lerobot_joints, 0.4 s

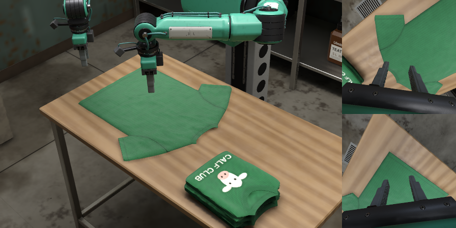R joints 106 26 -99 78 -76 91 -87, 676 -131 181, 0 0 -100, -67 -74 0, 44. L joints 114 36 -104 82 109 -93 2, 661 222 224, -1 0 -100, -67 -74 1, 44. Torso joints 520. Base. Camera 1554 1310 1177, -53 -59 -61, -72 69 -5
{"right_j1.pos": 106.0, "right_j2.pos": 26.0, "right_j3.pos": -98.8, "right_j4.pos": 78.2, "right_j5.pos": -75.6, "right_j6.pos": 91.3, "right_j7.pos": -86.9, "right_grip.pos": 40, "left_j1.pos": 113.9, "left_j2.pos": 35.6, "left_j3.pos": -104.5, "left_j4.pos": 81.9, "left_j5.pos": 109.2, "left_j6.pos": -92.7, "left_j7.pos": 2.5, "left_grip.pos": 40, "t1.pos": 520.4, "forward.pos": 0.0, "left.pos": 0.0, "turn_left.pos": 0.0}

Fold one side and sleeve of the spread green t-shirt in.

{"right_j1.pos": 103.7, "right_j2.pos": 24.6, "right_j3.pos": -101.0, "right_j4.pos": 75.4, "right_j5.pos": -76.7, "right_j6.pos": 87.9, "right_j7.pos": -71.6, "right_grip.pos": 40, "left_j1.pos": 107.4, "left_j2.pos": 29.8, "left_j3.pos": -104.5, "left_j4.pos": 69.8, "left_j5.pos": 106.3, "left_j6.pos": -89.9, "left_j7.pos": -20.8, "left_grip.pos": 40, "t1.pos": 520.3, "forward.pos": 0.0, "left.pos": 0.0, "turn_left.pos": 0.0}
